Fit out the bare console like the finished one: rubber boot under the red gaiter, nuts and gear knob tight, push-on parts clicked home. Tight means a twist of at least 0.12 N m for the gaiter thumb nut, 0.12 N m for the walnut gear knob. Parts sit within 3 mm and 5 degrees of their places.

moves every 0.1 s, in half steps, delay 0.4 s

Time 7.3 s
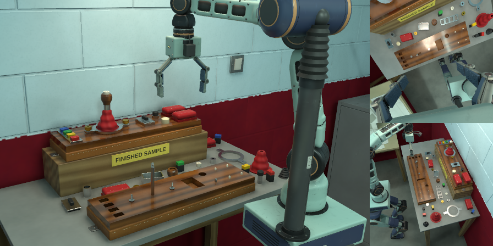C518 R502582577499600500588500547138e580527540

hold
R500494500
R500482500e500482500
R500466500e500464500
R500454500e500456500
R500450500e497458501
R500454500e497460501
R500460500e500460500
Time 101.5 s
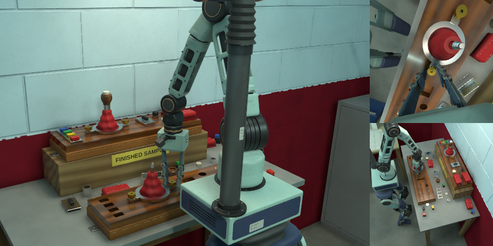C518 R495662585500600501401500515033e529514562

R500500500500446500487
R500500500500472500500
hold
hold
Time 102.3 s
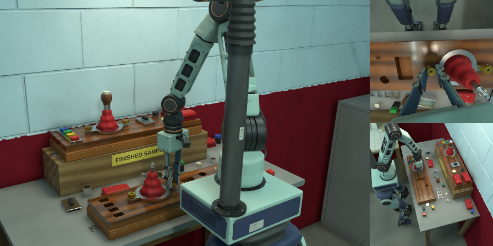C518 R495662585500600501434501425025e534515567

R500500500500560500500
R500500500500586500500
R500500500500602500500
R500500500500608500500
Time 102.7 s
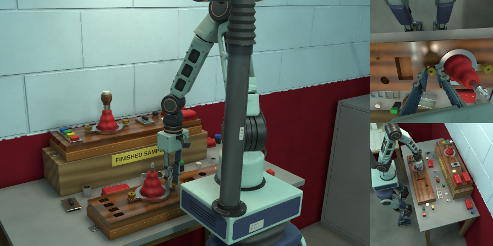C518 R495662585500600501431501428025e534515567

R500500500500608500500
R502502501500608500500
R502502501500610500500
R502502501500610500500
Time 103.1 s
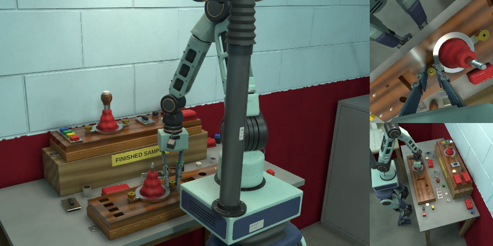C518 R495662585500600501401500486025e531515564

R503502499500608500500
R503502499501608498500
R503502499501610498500
R503502499501608498500
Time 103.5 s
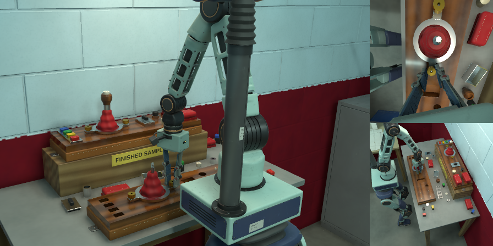C518 R495662585500600500423500564025e527514561

R503502499501608498500
R503502499501608498500
R503502499500610500500
R503502497500608500500
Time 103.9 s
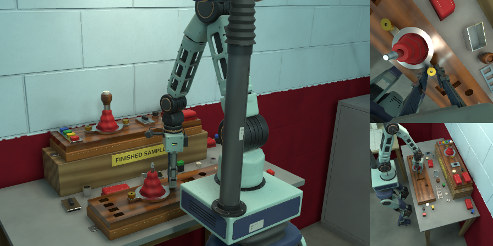C518 R495662586500600501495499600025e524514557

R503502497501608498500
R503502497501608498500
R503502497501608498500e475504480
R503502497501608498500
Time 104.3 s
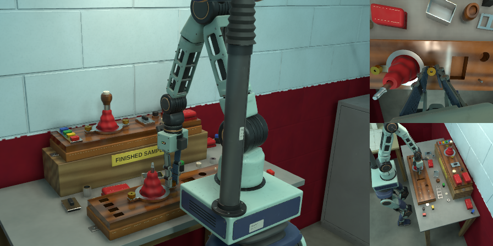C518 R495662586499600501570500571025e521514554

R503502497501610498500
R503502499500610500500
R503502499500608500500
R503502499500608500500
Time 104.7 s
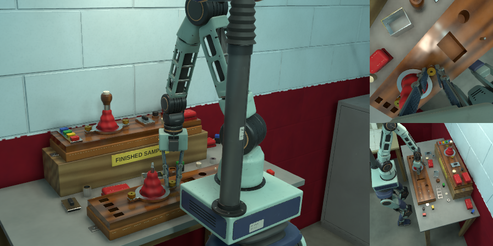C518 R495662586500600501600500498025e517514551

R503502499500604500500
R503502499501580498500
R501502498501552498500
R503502499500528500500
